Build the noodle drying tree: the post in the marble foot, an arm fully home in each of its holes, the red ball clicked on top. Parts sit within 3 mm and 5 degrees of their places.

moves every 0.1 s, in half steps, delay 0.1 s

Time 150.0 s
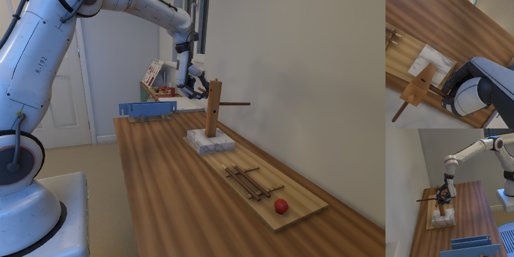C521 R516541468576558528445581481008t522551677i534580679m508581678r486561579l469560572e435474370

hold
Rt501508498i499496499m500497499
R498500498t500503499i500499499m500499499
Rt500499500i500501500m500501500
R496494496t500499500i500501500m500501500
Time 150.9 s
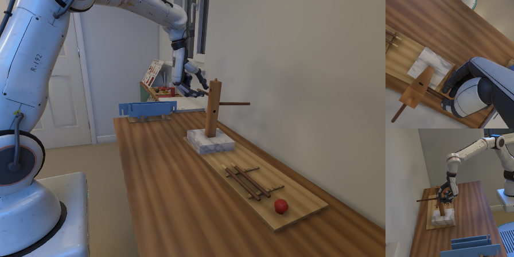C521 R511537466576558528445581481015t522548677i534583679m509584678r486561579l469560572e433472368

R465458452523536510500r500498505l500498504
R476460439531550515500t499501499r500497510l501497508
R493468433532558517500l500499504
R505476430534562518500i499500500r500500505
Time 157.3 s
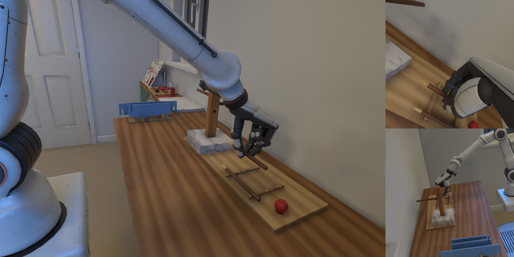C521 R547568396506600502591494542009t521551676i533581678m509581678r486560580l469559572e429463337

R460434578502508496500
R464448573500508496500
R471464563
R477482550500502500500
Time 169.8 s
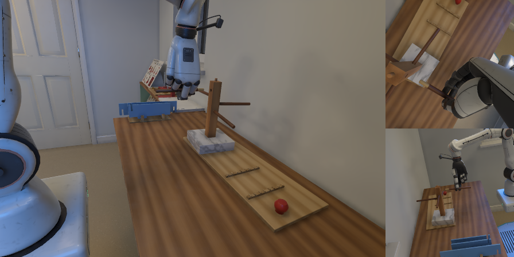C521 R493534435476571567523571433008t520550676i533580677m509581678r486561579l469559572e423462339

R527498511
R516500504
Rt501508498i500497499m500496498
hold
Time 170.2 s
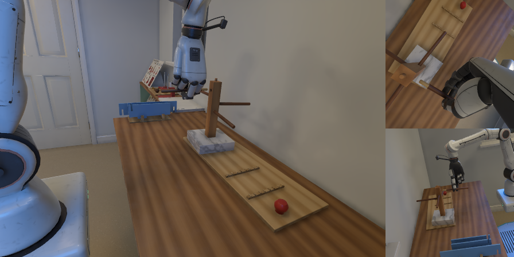C521 R497534437475571565525570433008t520550676i533580678m509581678r486561579l469559572e427463343

hold
R508496501500504500500
R516496504500506502500
R516498506
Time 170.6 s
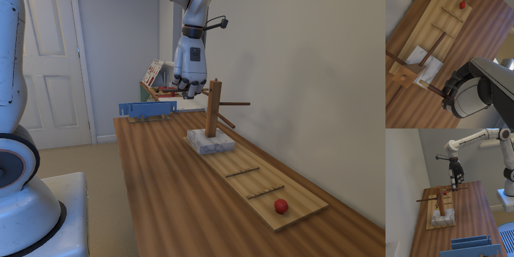C521 R498534437476571566523570433009t521550676i534580678m509581678r486561579l469559572e427463343

R512498503
R510498501
R510498501
R506498501
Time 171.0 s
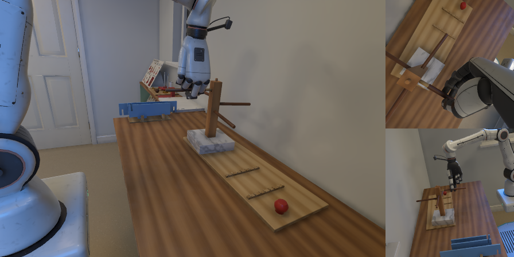C521 R501534439476571566522570432009t521550676i534580678m509581678r486561579l469559572e430464346

hold
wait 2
R496498498
R494498497t502508498
R494498495500500502500
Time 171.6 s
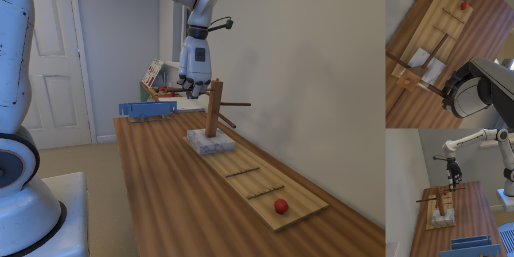C521 R501534439476571566522570432009t521550676i534580678m509581678r486561579l469559572e430464346

R496498496
R496498496
R494498497
R494498497
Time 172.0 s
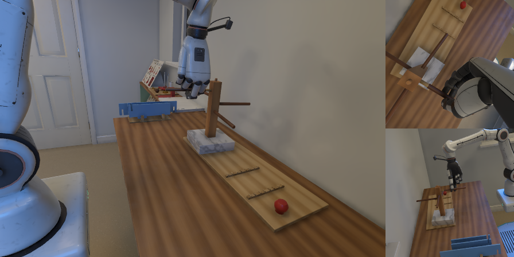C521 R500534438475571566521570432009t521550676i534580678m509581678r486561579l469559572e430464345

R492498495
R493498493
R494498495
hold
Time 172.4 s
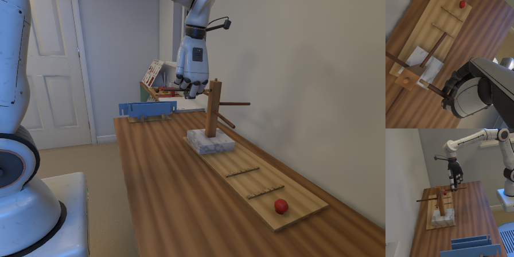C521 R499534438475571566521570432009t521551676i534580678m509581678r486561579l469559572e429464345

hold
hold
R500500498500498500500
R502500498500496500500
R506500501
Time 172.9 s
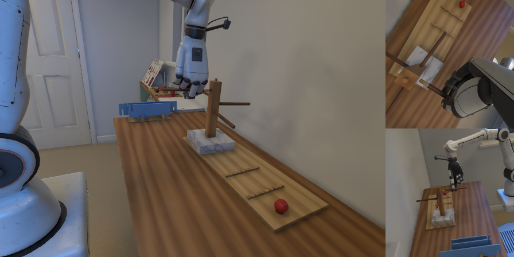C521 R499534438475571566522570432009t521551676i534580678m509581678r486561579l469559572e429464345

R510498501
R510498501
R508498501
R504498500
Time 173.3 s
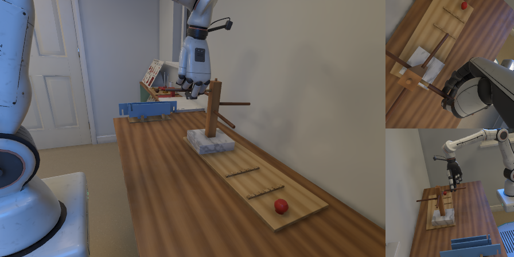C521 R501534439474571565523570433009t521551676i534580678m509581678r486561579l469559572e430464346

hold
hold
hold
R496498496
hold
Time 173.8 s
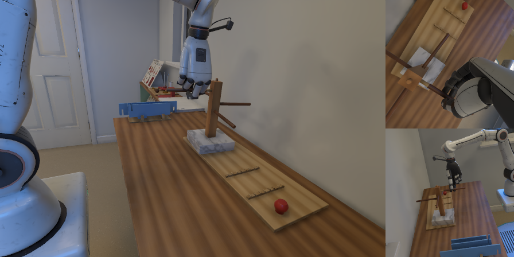C521 R501534439474571565523570433009t521551676i534580678m509581678r486561579l469559572e431465346

R496498498
R494498497
R494498495
R492498495
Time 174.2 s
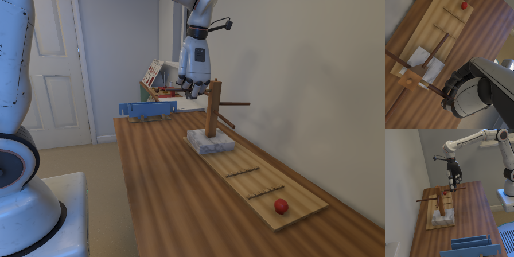C521 R500534439474571565523570433009t521551676i534580678m509581678r486561579l469559572e430464346

R492498495
R494498495
hold
hold
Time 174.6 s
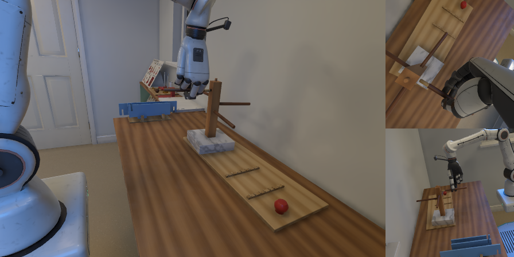C521 R499534438474571565523570433009t521551676i534580678m509581678r486561579l469559572e429464345

hold
R500500500500498500500
R502500500
R504500500
R506498501
R508498501
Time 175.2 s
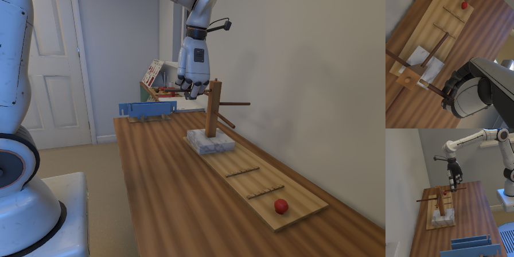C521 R500534439474571565523570433009t521551676i534580678m509581678r486561579l469559572e430464346

R508498501
hold
hold
hold
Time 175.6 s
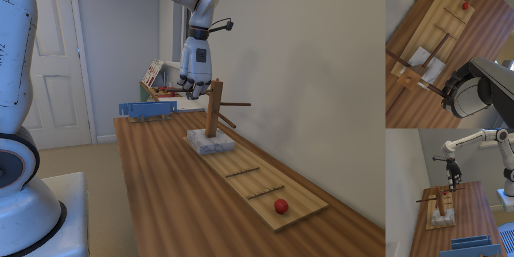C521 R501534439474571565523570433009t521551676i534580678m509581678r486561579l469559572e431465347

hold
R496498496
R494498495
hold
R496500498
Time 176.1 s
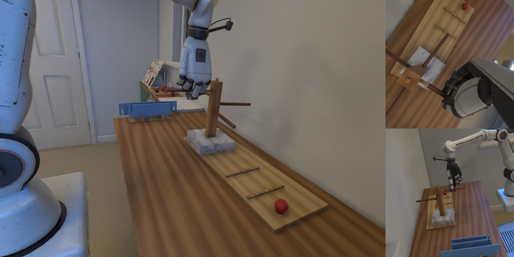C521 R501534439474571565523570433009t521551676i534580678m509581678r486561579l469559572e431465346

R494500495
R494498495
R494496495
R492498495
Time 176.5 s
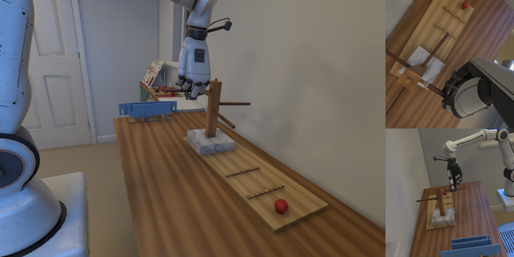C521 R500534438474571565523570433009t521551676i534580678m509581678r486561579l469559572e430464345

R492498495
R494498497
hold
hold
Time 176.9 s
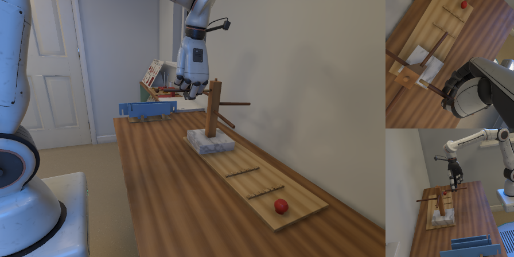C521 R499534438474571565523570433009t521551676i534580678m509581678r486561579l469559572e429464345

hold
R500496496
R502494496500500498500
R504494496
R506496499
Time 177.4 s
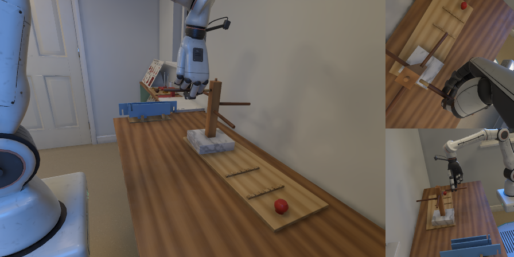C521 R499534438474571565524570433009t521551676i534580678m509581678r486561579l469559572e429464345

R510498501
R512498503
hold
hold
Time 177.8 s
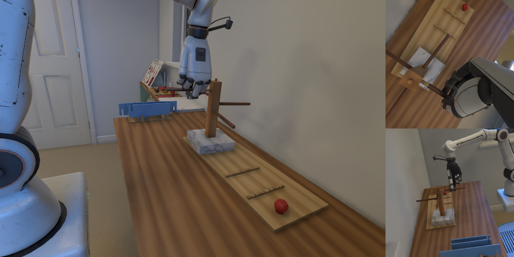C521 R501534439474571565524570433009t521551676i534580678m509581678r486561579l469559572e430464346

R500498498
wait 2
R504500500502502498500
R512500503
R516500504
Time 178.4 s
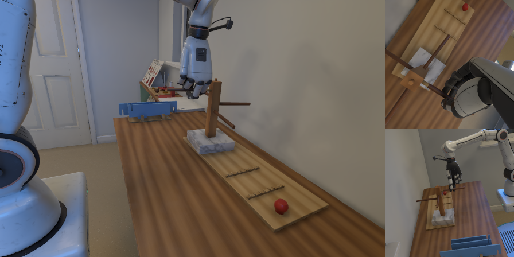C521 R502534439475571566524570433009t521551676i534580678m509581678r486561579l469559572e431465346

R516500504
R514498503
R510498503
R506498501500500496500
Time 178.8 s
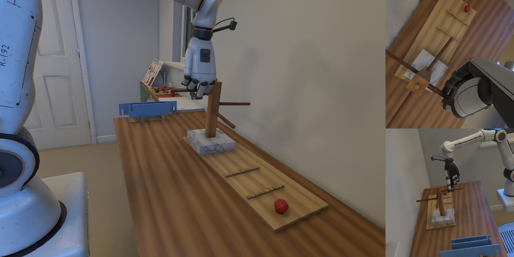C521 R506534440475571566524570433009t521551676i534580678m509581678r486561579l469559572e433466348

R502500498502500496500
hold
R500498496500500498500
hold
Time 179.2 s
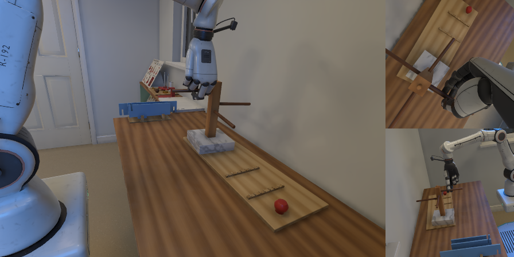C521 R507534441476571566525571434009t521551676i534580678m509581678r486561579l469559572e433465348

hold
R496500498
R496500498500502498500
hold
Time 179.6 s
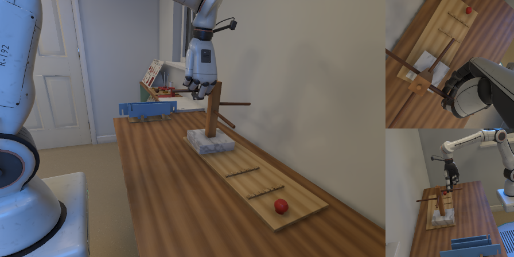C521 R506534441477571566526570433009t521551676i534580678m509581678r486561579l469559572e433465348

hold
hold
R498500498t500504499i499498499m500498499
Rt501500500i500500501m500499500
Rt500499500i500501500m500501500
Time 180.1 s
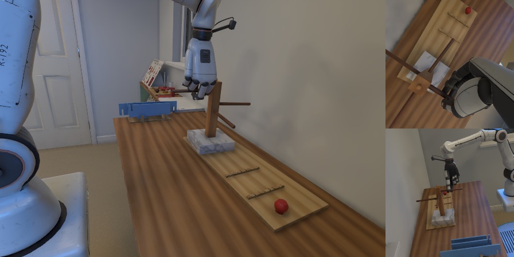C521 R506535441478571566526570433009t521550676i533580678m509581678r486561579l469559572e432465348

R499494494t500499500i500502500m500502500
R504480482t500498500i500503500m500503500
R509468469502502502500t500497500i500503500m500503500
R512472465502506504500t500492500i500509500m500509500r500498505l501498505
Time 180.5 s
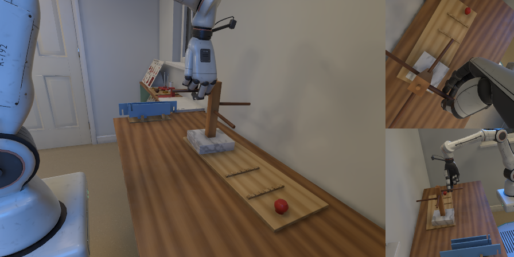C521 R507532438478571567525570433014t521548677i534583678m509583678r486561579l469559572e432465346

R514484463503514506500t500487500i500514500m500514500l500498504
R518500458507530513500t500487500i500515500m500515500r500497509l501497508
R524512446508546519500r500499506l501499504
R527522436508556521500r500500505
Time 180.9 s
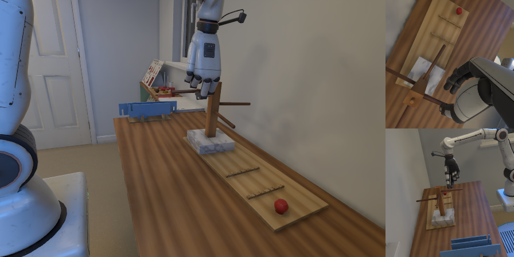C521 R510530432483568571513573433040t521536677i534597678m509597678r486559585l469557577e431464343

R529528433508562523500r500500503l500500502
R531532431508566525500r500500503
R533534429508566525500r500500503l500500502
R533534429508564525500r500499502l501500502
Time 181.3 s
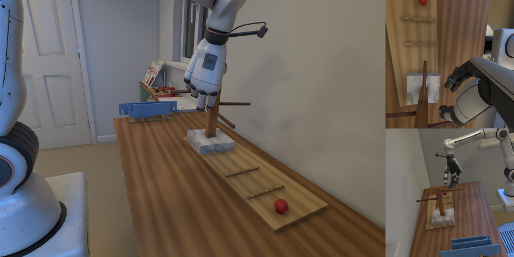C521 R519535418507562578469576443048t521532677i534601678m509601678r486558591l469556581e429463338

R535536429508564525500r500499502l501500502
R537536429509564525500l501500502
R538536427511564527500
R538536427513562527500
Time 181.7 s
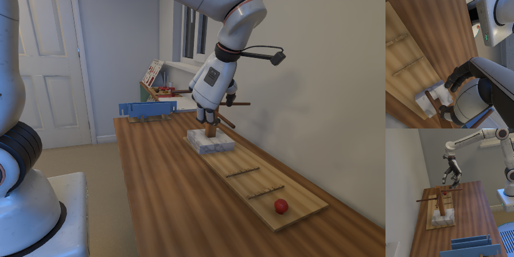C521 R528544402534560572433569474048t521532677i534601678m509601678r486557594l470556584e430463335

R537536429515562528500
R537536429515562528500
R540538428515562528500
R542538428515562526500
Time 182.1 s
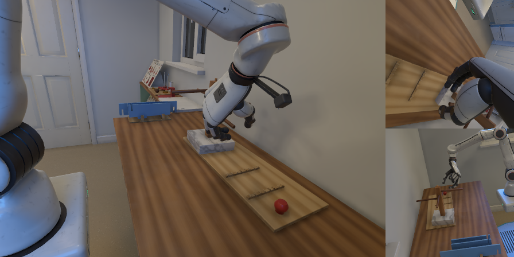C521 R538552386552562558417552519048t521532677i534601678m509601678r486557594l470556584e434464332

R542540428515562526500
R541540430517562526500
R543540434517562526500
R543538436517562528500
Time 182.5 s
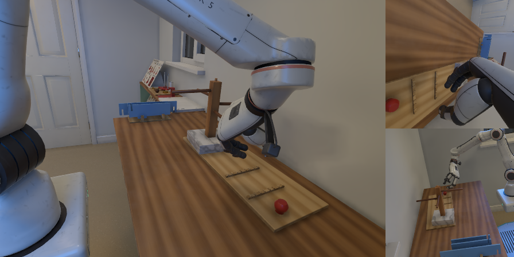C521 R549562369561569539428529563048t521532677i534601678m509601678r486557594l470556584e440465328

R540536440517560526500
R536536447516552522500
R528536459514542518500
R522536478509526509500
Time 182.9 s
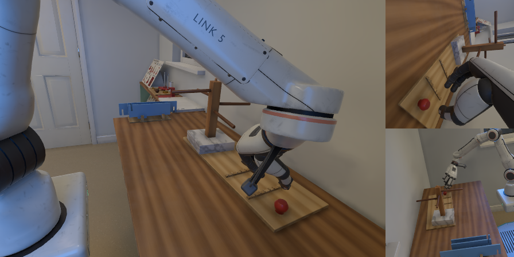C521 R558571355559578522459506591048t521532677i534601678m509601678r486557594l470556584e447468324

R515534495
R506520503
R500504502498500498500
hold
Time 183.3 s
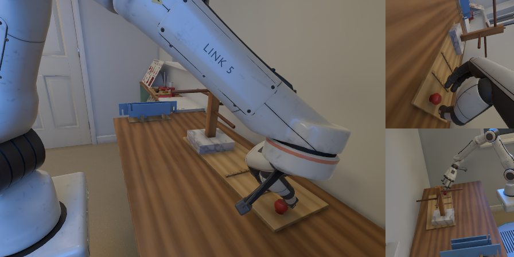C521 R562578351558579518470500595048t521532677i534601678m509601678r486557594l470556584e452470323

hold
hold
hold
R498498502
hold
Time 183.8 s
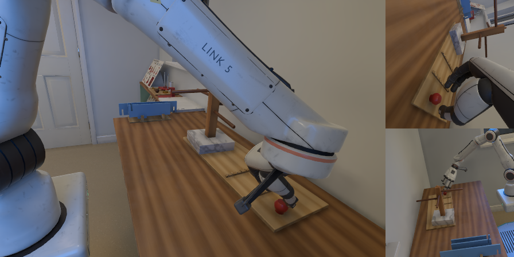C521 R561578352558579518470501595048t521532677i534601678m509601678r486557594l470556584e451470323

R498498502
hold
hold
hold
R506516503
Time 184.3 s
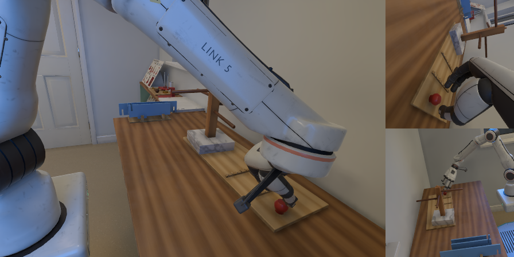C521 R561578352558579518470501595048t521532677i534601678m509601678r486557594l470556584e451470323

R512532503500500498500
R514538503
R510532503
R508528503
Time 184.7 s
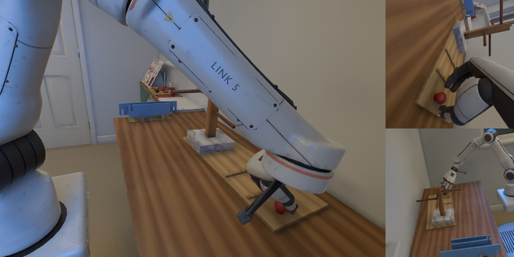C521 R564585353559579518470501595048t521532677i534601678m509601678r486557594l470556584e455472323

R506524501
R502514500
hold
hold
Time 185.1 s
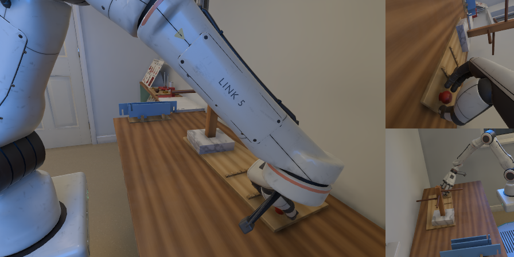C521 R565589353559579518470501595048t521532677i533601678m509601678r486557594l470556584e459474322

Rt500503500i500498500m500497500
Rt500505500i500496500m500495500
Rt500505500m500495500
Rt500504500i500496500m500495500
Rt500504500i500496500m500495500
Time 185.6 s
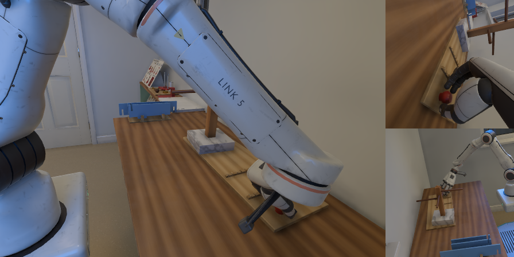C521 R565589353559579518470501595038t521537677i533597678m509595678r486557594l470556584e459474322

Rt500504500i501496500m500495500
Rt500504500i501495500m500495500
Rt500504500i500495500m500495500
Rt500499500i500495500m500500499
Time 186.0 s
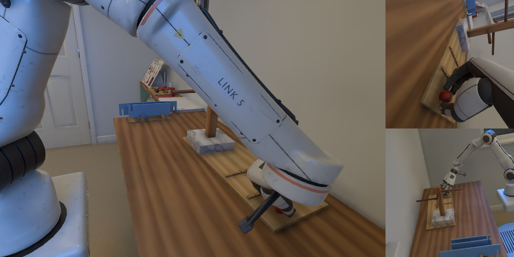C521 R565589353559579518470500595030t522540677i534592678m509591679r486557594l470556584e459474322

Ri500498500
Rt500508498i500498499m500496498r500500499l500500499
Rt501516496i499495498m500492498r500500496l500500496
Rt502520495i499492498m499490498l501501496
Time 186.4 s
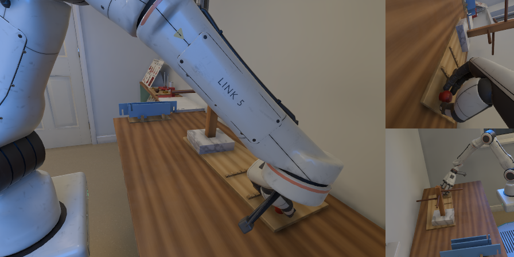C521 R565589353559579518470500595028t521541677i534591678m509590677r486557593l470556584e459474322

Ri499492498m499491497r500500496l501501496
Rr500500496l501501497
Rr500500496l501501497
Rr500501496l500501497
